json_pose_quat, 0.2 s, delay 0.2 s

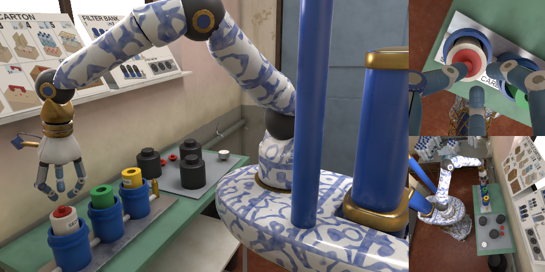R 403 442 206, 17 8 -98, 21 -98 -4, 23, tips 0 -20 147, 17 10 146, -17 10 146. Base. Camera -276 679 541, 64 -70 -32, -75 -66 -5
{"arm": {"position": [0.403, 0.442, 0.206], "rotation": [0.030, -0.991, -0.102, -0.086], "gripper": 0.023, "thumb": [0.000, -0.020, 0.147], "index": [0.017, 0.010, 0.146], "middle": [-0.017, 0.010, 0.146]}, "base": [0.000, 0.000, 0.000]}

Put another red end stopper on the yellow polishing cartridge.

{"arm": {"position": [0.432, 0.378, 0.220], "rotation": [0.078, -0.963, -0.042, -0.255], "gripper": 0.024, "thumb": [0.000, -0.019, 0.146], "index": [0.017, 0.010, 0.147], "middle": [-0.017, 0.010, 0.147]}}
